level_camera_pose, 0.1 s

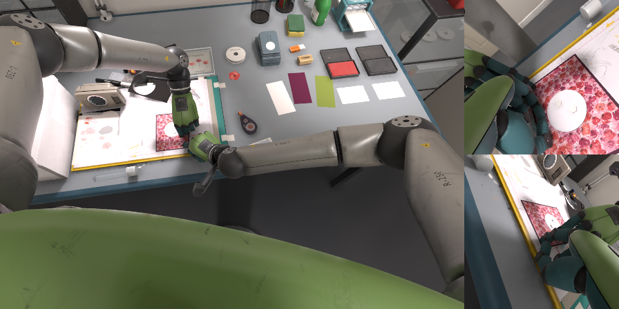R -96 682 294, -6 98 19, -74 -17 65, 0, tips 32 78 94, 29 110 122, 6 40 64, -10 38 59, -22 37 55. L -158 682 388, 0 100 -2, -13 2 99, 0, tips 17 -36 106, 19 -52 108, 7 -44 66, -10 -42 59, -21 -41 53. Camera 681, 0 92 40, 100 0 0
R476670323494598519426483565000t500500500i500500500m500500500r500500500l500500500 L460671347500600498487502599000t500500500i500500500m500500500r500500500l500500500

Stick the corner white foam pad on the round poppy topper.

R476672323496598518425485565000i500493502l501500501 Lt500496498i501504498m500500501
